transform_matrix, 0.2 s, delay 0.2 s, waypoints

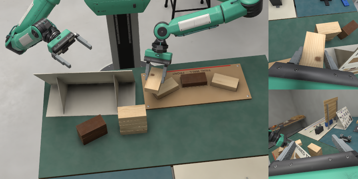R 507 -164 370, 66 73 -15, 74 -67 -4, 110. L 517 138 203, 59 -20 -78, -32 -95 0, 60. Base. Camera 1594 70 1516, -62 -1 -79, 4 100 -5
right matrix: 0.124 0.739 0.662 0.507 0.084 -0.673 0.735 -0.164 0.989 -0.035 -0.145 0.370; gripper: 0.110
left matrix: 0.742 -0.323 0.587 0.517 -0.251 -0.947 -0.203 0.138 0.621 0.003 -0.784 0.203; gripper: 0.060
base: 0.000 0.000 0.000

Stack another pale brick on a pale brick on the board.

right matrix: 0.123 0.739 0.663 0.506 0.084 -0.673 0.735 -0.163 0.989 -0.035 -0.145 0.370
left matrix: 0.786 -0.030 0.618 0.485 -0.023 -1.000 -0.019 0.152 0.618 0.001 -0.786 0.173; gripper: 0.048
base: 0.000 0.000 0.001
